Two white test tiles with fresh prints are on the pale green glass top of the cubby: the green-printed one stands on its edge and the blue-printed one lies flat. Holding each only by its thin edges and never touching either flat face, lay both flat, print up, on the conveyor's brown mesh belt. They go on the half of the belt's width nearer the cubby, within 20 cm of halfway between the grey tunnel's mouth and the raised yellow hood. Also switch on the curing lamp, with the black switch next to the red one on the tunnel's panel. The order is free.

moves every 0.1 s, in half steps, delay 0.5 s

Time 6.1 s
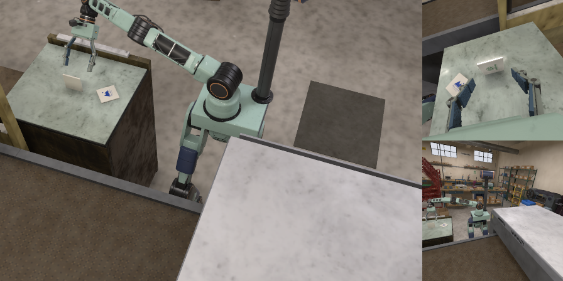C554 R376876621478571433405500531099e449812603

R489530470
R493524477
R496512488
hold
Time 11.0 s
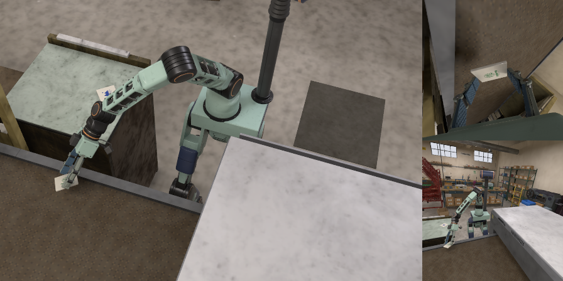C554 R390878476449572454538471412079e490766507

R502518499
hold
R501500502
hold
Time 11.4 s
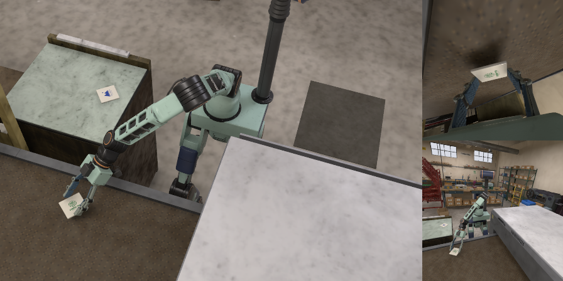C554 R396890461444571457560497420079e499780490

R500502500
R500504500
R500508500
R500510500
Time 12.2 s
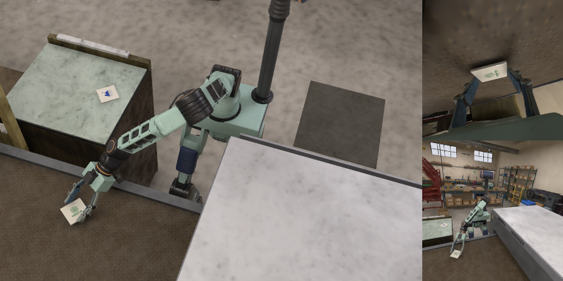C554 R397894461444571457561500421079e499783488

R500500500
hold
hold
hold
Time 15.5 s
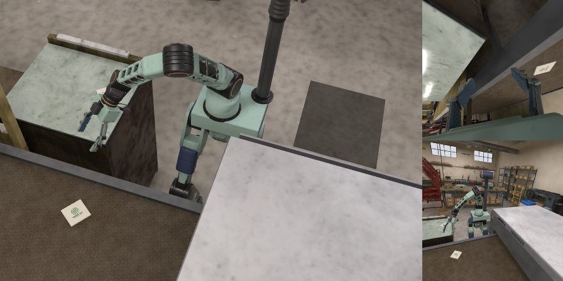C554 R400881535452582469554500416099e484762518

R524502620505508491500e457516544
R526504619505508491500e456518546
R526508615505508491500
R518516600505508491500
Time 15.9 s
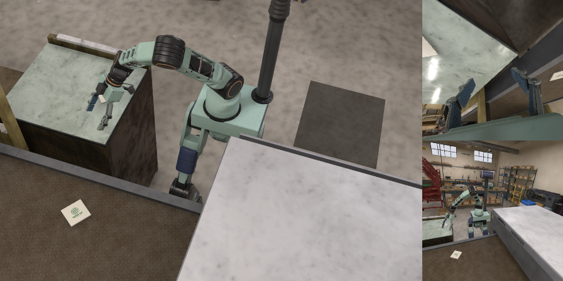C554 R404881562456586475550501414099e475763526

R515522584505506491500
R506530548504504494500
R498534519503504496500
R496524506
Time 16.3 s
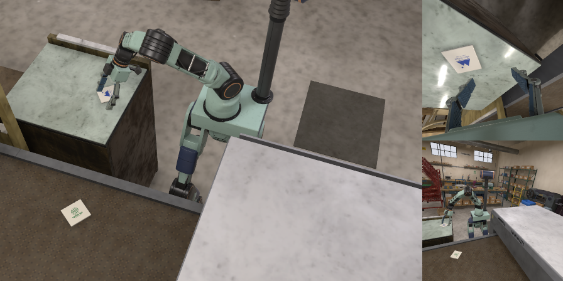C554 R410882587461590480546500411099e466767537

hold
hold
hold
hold
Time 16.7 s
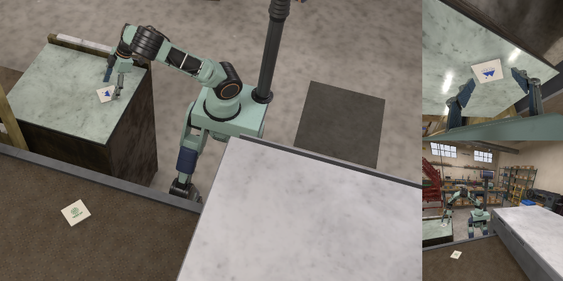C554 R412889600465592483542499409099e458772544

hold
R497500499e496506493
R495502498
R493506499
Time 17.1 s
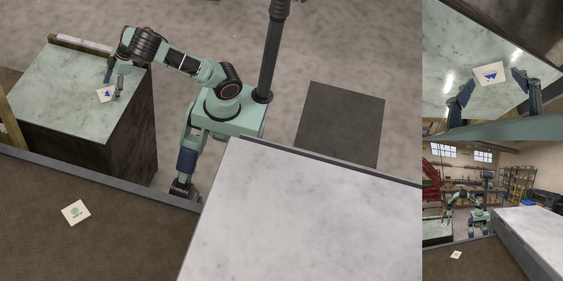C554 R411890600465592483542500409099e458773544

R492506502
R492504502
R494504501
R494504501
R492504502
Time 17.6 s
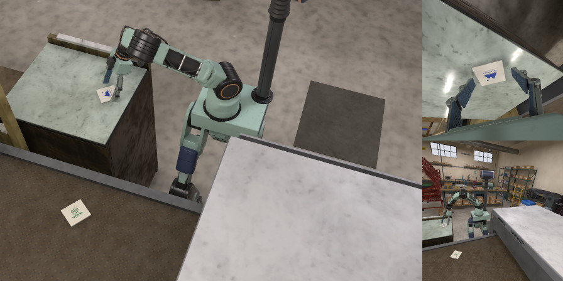C554 R411890600465592483542500409099e457774543

R494506501
R498510501
R500512500
R502512499
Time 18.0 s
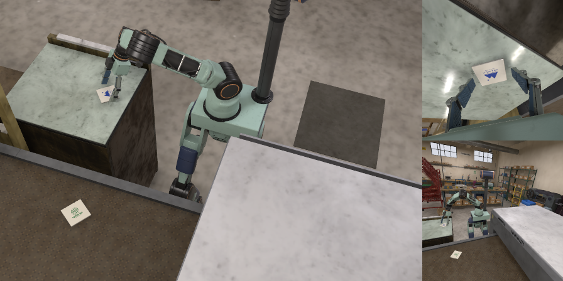C554 R409891600465592483542500409099e456776543

R502510499
R500510500
R500500500
hold
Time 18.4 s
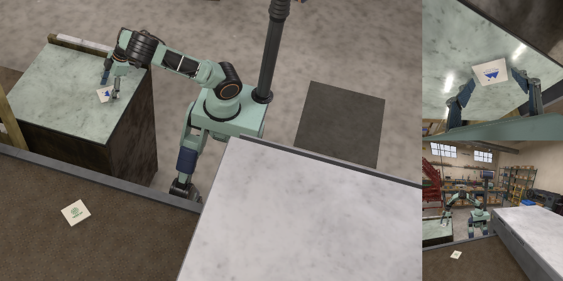C554 R408893600465592483542500409099e455777544

hold
hold
hold
hold
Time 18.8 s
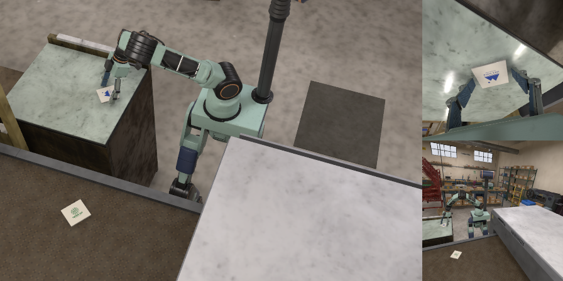C554 R408894600464592483542499409099e454777544

R500496500501500502491
R500492500501500502470
hold
hold
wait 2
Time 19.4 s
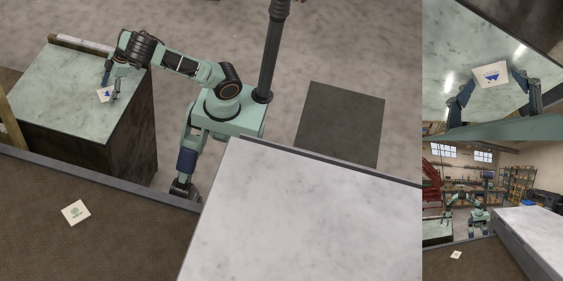C554 R408894600464592483542500409098e455777544

hold
R500498500
R500492500
R500484500
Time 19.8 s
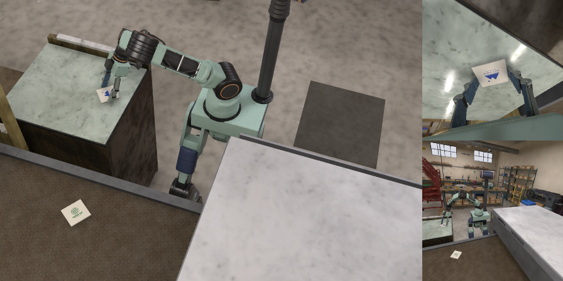C554 R408893600464592484542500409079e455776544

R500470500
R500458500
R500456500
R500462500
R500476500
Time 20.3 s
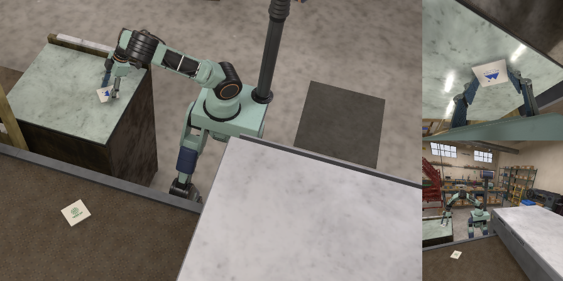C554 R408892600464592484542500409079e456775544

hold
hold
hold
R502488477e513494480
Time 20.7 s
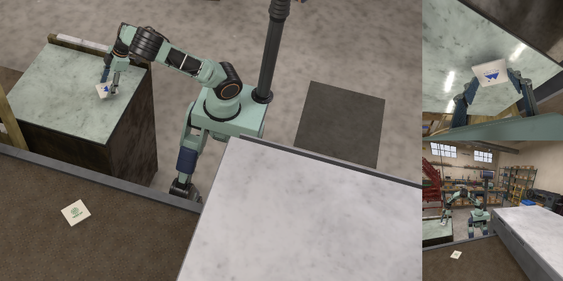C554 R408883600464592484542500409079e461770543

R505476446497498499500e530480465
R506478412494492501500e540474460
R503490394488488504500e542474463
R502498383487488504500e542476468
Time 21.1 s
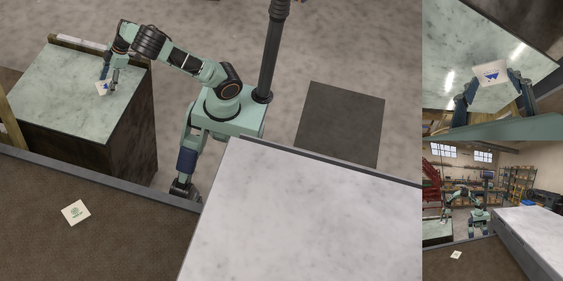C554 R408881600464592484542500409079e461769543

R504502377486488503500e540480469
R507502378487490502500e539482467
R507502378489492501500e542484468
R509500379491492500500e547484468
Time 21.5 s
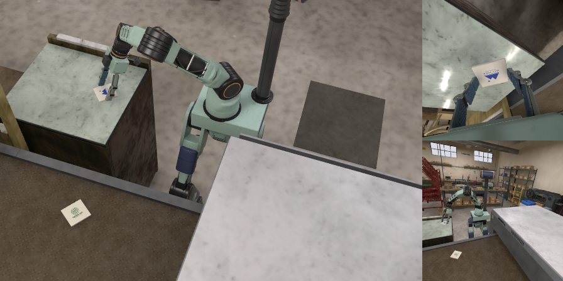C554 R409877583464591478546497411079e469764534

R510498381494494501500e551484468
R514496379496496500500e556484468
R517494380495498498500e556486470
R518492384496498497500e557490472
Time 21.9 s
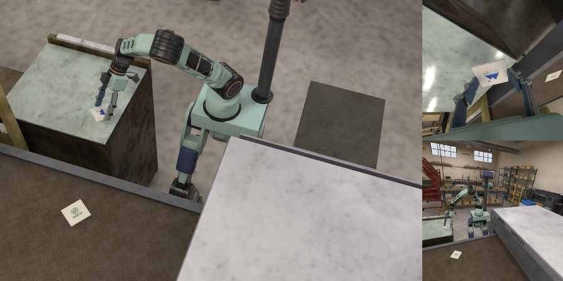C554 R410878556464588468553490416079e479760527

R518490384
R520490383
R521492380499498498500
R524492381501498497500e549504469
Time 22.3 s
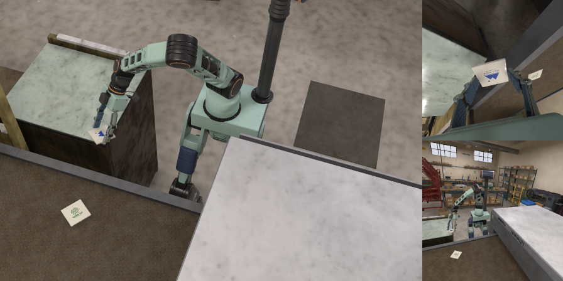C554 R413877529466587463555487418079e491757519

R524494381504498498500e551512464
R525498380504498500500e550518457
R525502380507498501500
R525510385509496500500
